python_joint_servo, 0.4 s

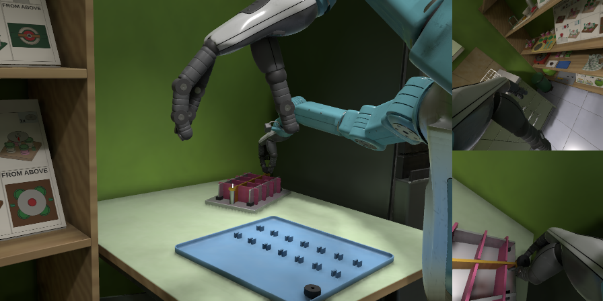R joints -41 61 80 53 53 -61 18, 123 -884 77, 0 0 -100, 13 -99 0, 13, tips 17 28 124, 15 68 126, 6 45 70. L joints 110 6 -57 90 57 -116 67, 542 5 337, -1 0 -100, -100 0 1, 96, tips 15 12 123, 21 -106 124, 4 -106 125. Torso joints 190. Base. Camera 708 470 400, -31 -93 -18, -95 31 3
right.servo_j([-0.720, 1.060, 1.404, 0.923, 0.922, -1.069, 0.316])
right.gripper.move(0.013)
right.move_thumb(0.017, 0.028, 0.124)
right.move_index(0.015, 0.068, 0.126)
right.move_middle(0.006, 0.045, 0.070)
left.servo_j([1.926, 0.107, -0.996, 1.573, 0.987, -2.016, 1.173])
left.gripper.move(0.096)
left.move_thumb(0.015, 0.012, 0.123)
left.move_index(0.021, -0.106, 0.124)
left.move_middle(0.004, -0.106, 0.125)
torso.move(0.190)
base.move(0.000, 0.000, 0.000)

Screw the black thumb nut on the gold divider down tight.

right.gripper.move(0.009)
right.move_thumb(-0.001, 0.032, 0.124)
right.move_index(0.031, 0.064, 0.126)
right.move_middle(0.006, 0.045, 0.069)
